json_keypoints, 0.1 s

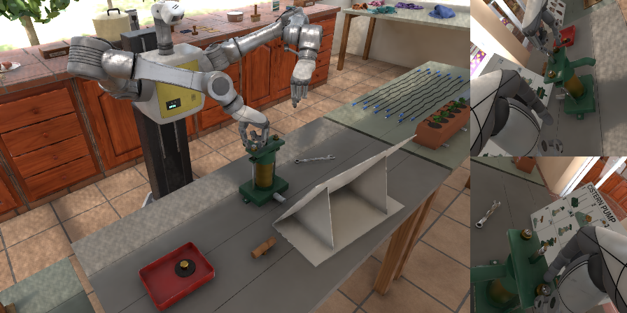R 656 -61 222, 0 -1 -100, 68 74 -1, 11, tips 15 31 134, 16 70 136, 7 47 80, -11 44 71. L 599 204 266, 0 0 -100, -49 87 0, 12, tips 15 -31 134, 16 -70 135, 7 -47 80, -11 -43 71. Base. Camera 1269 -652 765, -63 53 -57, 65 76 -3
{"right": {"points": [656.7, -59.5, 342.0, 645.9, -72.3, 222.1, 667.0, -49.4, 221.8], "thumb": [15.4, 31.1, 133.9], "index": [16.5, 70.3, 135.6], "middle": [6.8, 46.8, 79.9], "ring": [-10.8, 43.6, 71.1]}, "left": {"points": [599.2, 203.6, 386.1, 591.5, 217.5, 266.1, 607.1, 189.8, 266.1], "thumb": [15.3, -30.8, 134.1], "index": [16.3, -70.5, 135.5], "middle": [6.8, -47.2, 79.7], "ring": [-10.7, -43.3, 71.1]}, "base": [0.0, 0.0, 0.000]}

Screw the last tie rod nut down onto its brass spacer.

{"right": {"points": [657.6, -60.8, 341.2, 652.1, -76.0, 221.2, 662.3, -46.6, 221.1], "thumb": [15.3, 31.4, 133.8], "index": [16.4, 70.2, 135.5], "middle": [6.7, 47.1, 80.1], "ring": [-10.8, 43.7, 71.1]}, "left": {"points": [599.7, 203.3, 386.0, 591.8, 217.2, 266.0, 607.4, 189.4, 266.0], "thumb": [15.4, -30.7, 134.1], "index": [16.0, -69.8, 135.4], "middle": [6.9, -47.5, 79.1], "ring": [-10.3, -43.0, 70.9]}}
